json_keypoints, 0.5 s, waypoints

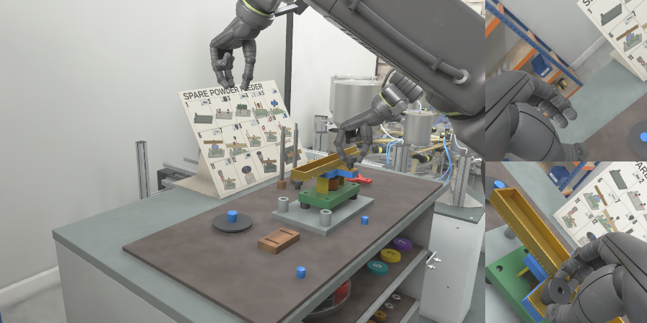R 429 -124 146, 6 2 -100, 97 24 6, 21, tips 12 22 104, 20 57 106, 4 53 105, -8 34 48, -18 35 43. L 534 138 321, 0 0 -100, -100 0 0, 25, tips 13 -21 105, 20 -58 105, 5 -58 105, -8 -34 56, -18 -33 50. Base. Camera 29 688 397, 64 -71 -29, -75 -67 0
{"right": {"points": [421.6, -126.2, 265.4, 408.9, -129.2, 144.3, 448.4, -119.5, 146.8], "thumb": [11.8, 22.0, 104.3], "index": [19.6, 57.1, 105.7], "middle": [4.1, 53.5, 104.8], "ring": [-7.9, 34.5, 47.9], "little": [-18.4, 35.2, 42.9]}, "left": {"points": [534.3, 138.1, 440.6, 511.4, 138.1, 320.7, 556.2, 138.2, 320.5], "thumb": [12.9, -20.6, 104.6], "index": [19.7, -57.9, 104.9], "middle": [5.4, -58.0, 105.3], "ring": [-8.0, -34.0, 55.9], "little": [-17.7, -33.1, 50.4]}, "base": [0.0, 0.0, 0.000]}

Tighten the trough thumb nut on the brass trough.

{"right": {"points": [423.7, -128.9, 271.1, 411.1, -143.5, 149.9, 445.1, -105.1, 152.6], "thumb": [12.7, 16.7, 104.3], "index": [19.4, 61.1, 105.7], "middle": [5.0, 60.5, 104.7], "ring": [-8.7, 34.3, 51.1], "little": [-18.3, 33.2, 46.9]}, "left": {"points": [534.2, 138.3, 440.6, 511.2, 138.3, 320.6, 556.3, 138.3, 320.5], "thumb": [13.1, -19.7, 104.5], "index": [20.2, -57.6, 105.4], "middle": [5.4, -57.7, 105.3], "ring": [-8.0, -34.0, 56.0], "little": [-17.6, -33.1, 50.5]}}
